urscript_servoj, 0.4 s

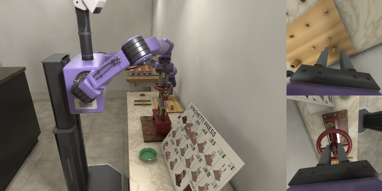R joints 132 21 65 95 -22 -98 3, 464 -43 309, 0 0 -100, -100 2 0, 24. L joints 94 40 62 58 -49 -83 -3, 626 358 58, 0 0 -100, 66 75 0, 38. Torso joints 715. Base. Camera 229 -991 673, 12 90 -41, 99 -12 1
servoj([2.3063, 0.3697, 1.1336, 1.6545, -0.3775, -1.7104, 0.0457]) # right
rq_move(191) # right
servoj([1.6338, 0.6897, 1.0855, 1.0062, -0.8607, -1.4511, -0.0507]) # left
rq_move(151) # left
set_torso([0.715])
set_base([0.000, 0.000, 0.0000])

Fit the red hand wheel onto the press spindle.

servoj([2.3257, 0.3689, 1.1353, 1.6448, -0.3492, -1.7327, 0.0513]) # right
rq_move(150) # right
servoj([1.5901, 0.6542, 1.0828, 0.9545, -0.8639, -1.4138, -0.0792]) # left
set_base([0.000, 0.000, -0.0001])
